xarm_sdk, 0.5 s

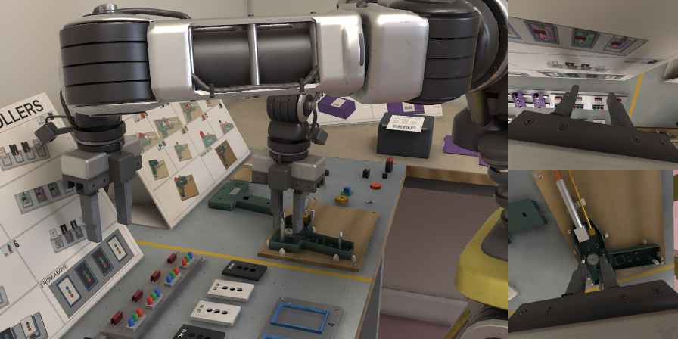R 335 17 36, 0 0 -100, -99 -15 0, 25. L 475 278 100, 0 0 -100, 11 -99 0, 52. Base. Camera -163 810 495, 54 -76 -36, -82 -58 -1
right.set_servo_cartesian([334.5, 16.7, 35.9, 180.0, 0.0, -81.3])
right.set_gripper_position(191)
left.set_servo_cartesian([474.6, 278.2, 99.8, 180.0, 0.1, 6.2])
left.set_gripper_position(406)
base.move(0.0, 0.0, 0.0)

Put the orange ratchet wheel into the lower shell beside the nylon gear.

right.set_servo_cartesian([333.9, 14.8, 77.1, 180.0, 0.0, -81.6])
right.set_gripper_position(184)
left.set_servo_cartesian([474.6, 278.2, 100.1, 180.0, 0.1, 6.2])
base.move(-0.2, 0.0, 0.0)
